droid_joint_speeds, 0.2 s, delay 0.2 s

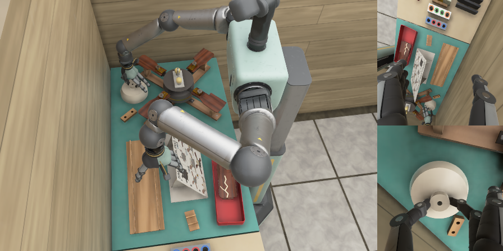R joints 74 29 -120 41 -55 18 -45, 614 -393 84, -3 0 -100, -91 40 3, 32, tips 0 -26 144, 23 95 136, 0 23 146, -23 96 134. L joints 164 59 -148 121 -85 32 -24, 407 382 519, 0 0 -100, 94 35 0, 126, tips 0 76 145, 23 -74 147, 0 -74 147, -23 -74 147. Torso joints 929. Base. Camera 313 895 1565, -1 -56 -83, -100 2 0

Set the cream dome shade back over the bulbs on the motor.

[0.07, 0.06, 0.03, 0.14, -0.05, -0.06, 0.02, 0.86, 0.000, 0.000, 0.000, 0.000, -0.029, 0.020, 0.000, 0.000, 0.000, 0.000, -0.018, 0.010, 0.00, 0.00, 0.00, 0.00, 0.00, 0.00, 0.00, 0.00, 0.000, 0.000, 0.000, 0.000, 0.000, 0.000, 0.000, 0.000, 0.000, 0.000, 0.000, 0.000, 0.000, 0.000, 0.000, 0.00]
